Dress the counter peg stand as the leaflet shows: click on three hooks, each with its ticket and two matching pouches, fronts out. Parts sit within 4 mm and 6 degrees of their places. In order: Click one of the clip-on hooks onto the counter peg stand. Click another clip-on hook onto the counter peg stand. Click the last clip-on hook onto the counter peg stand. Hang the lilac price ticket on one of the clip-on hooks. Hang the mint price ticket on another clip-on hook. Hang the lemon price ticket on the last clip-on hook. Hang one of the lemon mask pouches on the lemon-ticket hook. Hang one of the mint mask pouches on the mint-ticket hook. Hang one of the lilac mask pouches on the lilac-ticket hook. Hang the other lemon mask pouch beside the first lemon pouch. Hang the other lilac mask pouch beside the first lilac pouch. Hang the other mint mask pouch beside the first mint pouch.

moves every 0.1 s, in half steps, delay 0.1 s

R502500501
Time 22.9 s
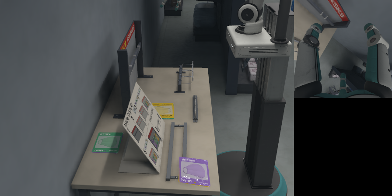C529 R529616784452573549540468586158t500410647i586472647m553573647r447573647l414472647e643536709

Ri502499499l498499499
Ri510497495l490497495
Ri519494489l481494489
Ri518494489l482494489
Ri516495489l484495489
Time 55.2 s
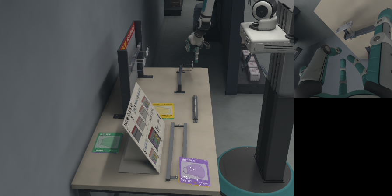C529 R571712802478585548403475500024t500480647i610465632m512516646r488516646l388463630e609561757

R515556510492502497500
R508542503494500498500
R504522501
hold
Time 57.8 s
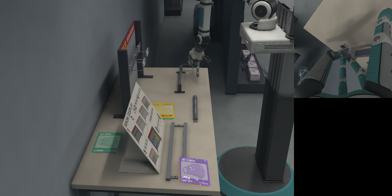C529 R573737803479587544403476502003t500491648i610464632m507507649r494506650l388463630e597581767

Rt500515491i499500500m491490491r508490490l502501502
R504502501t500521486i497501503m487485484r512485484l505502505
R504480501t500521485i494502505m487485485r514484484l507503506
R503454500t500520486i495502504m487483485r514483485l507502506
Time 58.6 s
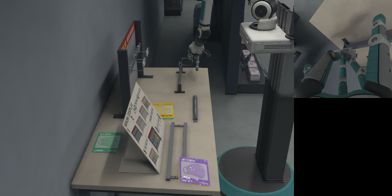C529 R570718802479585548403476499000t500494646i599468640m506507647r494507647l399467639e605566759

R448406480519494501500t500516489i495502503m489485488r512484487
R443412476519496501500t500515490i495502503m489486489r512485488
R438416477517496500500t500513492m490487490r511486489
R435418478516498499500i497501502
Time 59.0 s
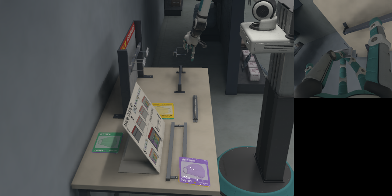C529 R560700798476578558403476493000t500494646i595469642m506507647r495507647l400467640e609556745

R431422475511500498500i497501501
R427424475507502500500
R423428474503504500500
R423430474500506500500i497501501
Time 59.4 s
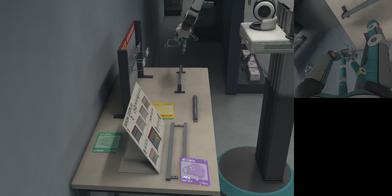C529 R544684793477574563403478491000t500494646i592470644m506507647r495507648l400468640e612552737

R421434473494506501500
R417436472490506503500
R414440473488504503500
R412448471483502503500
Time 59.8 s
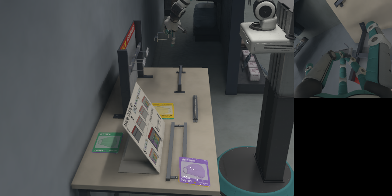C529 R526670786479577561403477497000t500494646i589471645m506507647r495507648l400468640e611552733

R411458470480500503500
R412472471482498504500
R423500477484498501500r512486488
R443524484485498497500t500515490m489486489r513484486
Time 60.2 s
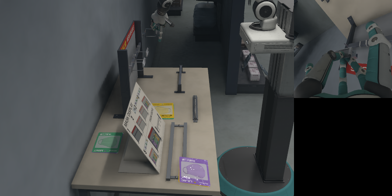C529 R506663779478584550403475500000t500494646i589471645m506507647r495507648l400468640e604557733

R467536491488498496500t500514491m490487490r513485487
R490534497492500497500
R502520501t500513492r512486488
R504506501
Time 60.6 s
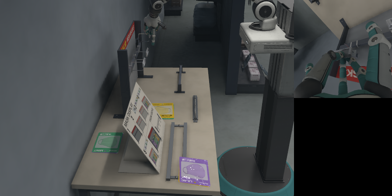C529 R499670777481588544402478501000t500494646i589471645m506507647r495507647l400468640e598563735

hold
hold
hold
hold
hold
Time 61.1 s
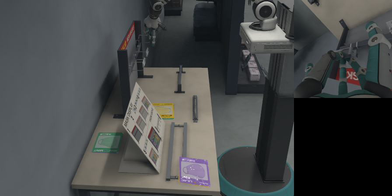C529 R500671777481588544402478501000t500494646i589471645m507507648r495507648l400468640e598563735

Rm491488491r513485488
hold
R503498502
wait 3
R503514502503504500500
R502528501506508499500
R500532500
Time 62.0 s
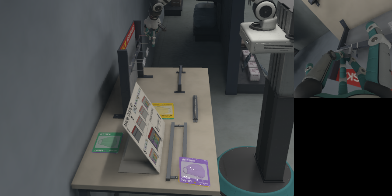C529 R500674777483587546402479504000t500494646i589471645m507507648r495507648l400468640e596565735

R500524500
R503518502502500501500t501512493r513485487
R502514501
R500516500
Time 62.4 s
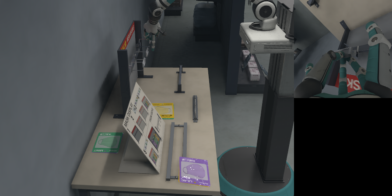C529 R499679777483587547402478504000t500494646i589471645m507507647r495507648l400468640e594567735

R500520500
R502520501
R502516501
R504508501
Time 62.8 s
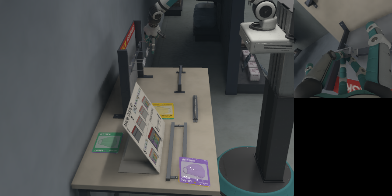C529 R499683777483587547402478504000t500494646i589471645m507507647r495507648l400468640e592570735

R504502501
hold
hold
R488510503t501512492r513485486
R475522504
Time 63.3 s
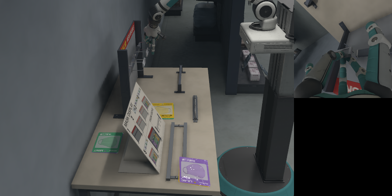C529 R499684778483586547402478504000t500493647i589471645m507506647r495506647l400468640e591571735

R465530504t500517489m489488490r510488490
R458536507t500520487m488488489r511487489
R463530508t500525484m488489489r512488489
Rt500527483m487489489
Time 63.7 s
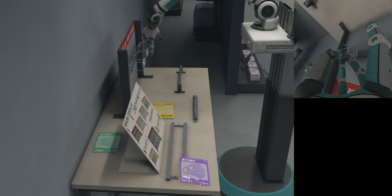C529 R497685777485587548402480505000t500488648i589471645m506501645r495501645l400468640e588576735

hold
R465528507
R468526507
R484514506
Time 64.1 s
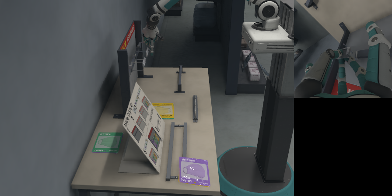C529 R497685777486587548402481506000t500488648i589471645m505501644r495501645l400468640e587577735

R498502503
R506494502r513489489
R510488503
R509488501r513487488
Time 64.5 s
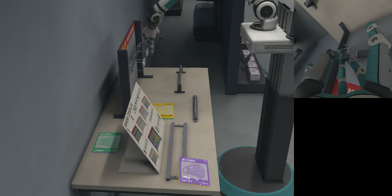C529 R498685777484587547402479504000t500490648i589471645m506504646r495504646l400468640e591571735

Rt500524484m487486487r512485486
Rr512484486
hold
Rt500517489m489489490r509487490
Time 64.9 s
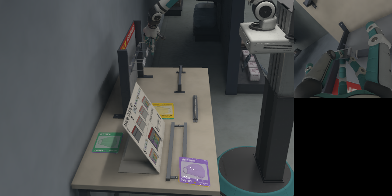C529 R498685777483587547402479504000t500491647i589471645m506504646r495505646l400468640e592571735

R507490500t500506497m496496497r503495497
Rt500499500m500500499r499500500
Rm500500499r499500499
R506492502t500499500
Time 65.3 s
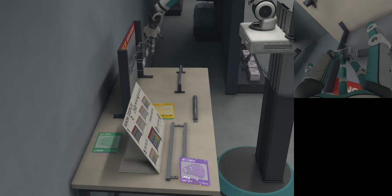C529 R499684777482587547403478504003t500490648i589471645m508507648r495507647l400468640e592570735

R504480501t500499500m499499499r500499499
R504462501t500497500m500500499r499500499
R506444499t500494499i508497496m502504498r497504499l496499497
R504440501t500492499i513496493m503508499r495508500l493498495
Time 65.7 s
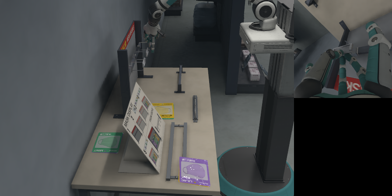C529 R499676777482586547403478504007t500487647i591471644m509508646r493508646l399467639e595566734

R502460501t500492499i513496492m503509500r495509500
Rt500495500i513496491l494498495
Rt500498500i511496492
Ri508497493
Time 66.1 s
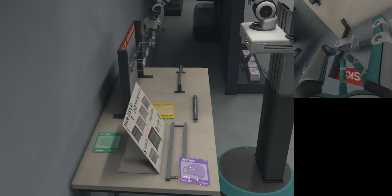C529 R499671777483587547403478504023t500480647i606466635m512516646r489516646l393466635e597565734

Ri505498496l496499497
Rl496499497
Rl496499496
Rl497499497
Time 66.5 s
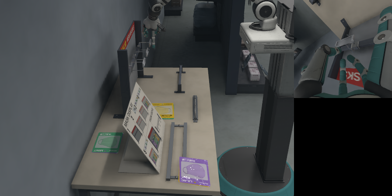C529 R499671777483587547402478504025t500480647i613463629m512516646r488516646l390465632e597564734

R503494500l497499497
R506476499493500503500
R510456493488500506500
R526446477481498506500
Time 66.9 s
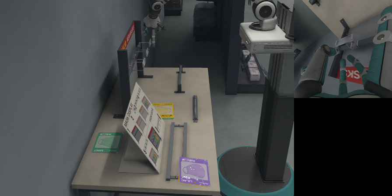C529 R500665776480589542403476505025t500480647i613463629m512516646r488516646l389464631e600561734

R540448458473494503500
R552466441469492502500
R556490432466490500500
R556510432464490499500
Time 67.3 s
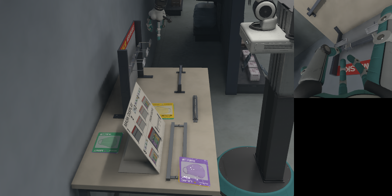C529 R510660764477595522403476505025t500480647i613463629m512516646r488517646l389464631e612551733

R554520435461492499500
R554526438462494502500
R554532438462496502500
R555536436463498503500
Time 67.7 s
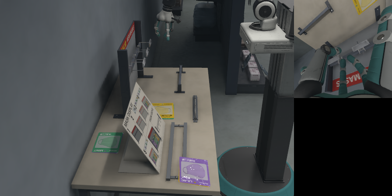C529 R521665749476597495403476507025t500480647i613463629m512516646r488517646l389464631e618547733

R555542436462500505500
R557546435463504508500
R558552433465506507500
R559556432470508508500
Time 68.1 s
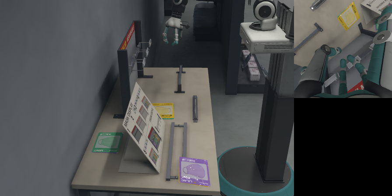C529 R532675734471591471405475516025t500480647i613463629m512516646r488517646l389464631e621546734

R559560432473510507500
R557562430479510505500
R555564434488510503500
R554564435494508501500
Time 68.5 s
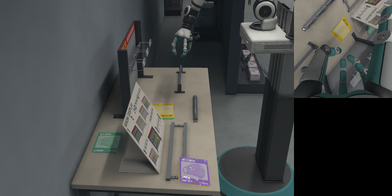C529 R543689719465585461407474527025t500480647i613463629m512516646r488517646l389464631e617548733

R553566437
R552570439504502498500
R549574442508500496500
R545576444512496494500
